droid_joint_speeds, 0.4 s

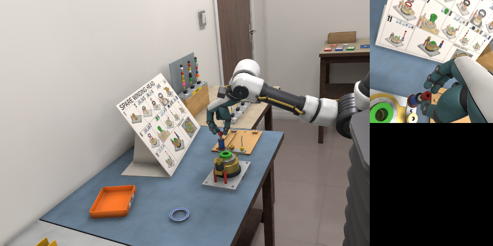R joints 12 20 103 4 -81 26, 492 -373 134, 0 0 -100, 91 -41 0, 20, tips 15 29 124, 24 65 125, 6 64 125, -10 40 66, -21 39 59. Torso joints 440. Base. Camera 249 582 567, 33 -87 -37, -94 -31 -13

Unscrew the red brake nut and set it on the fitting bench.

[-0.01, -0.01, -0.02, -0.01, 0.03, 0.00, 0.91, 0.000, 0.015, 0.000, 0.000, -0.018, 0.000, 0.000, -0.017, 0.000, 0.000, 0.000, 0.000, 0.000, 0.000, 0.000, 0.000, 0.000, 0.000, 0.000]
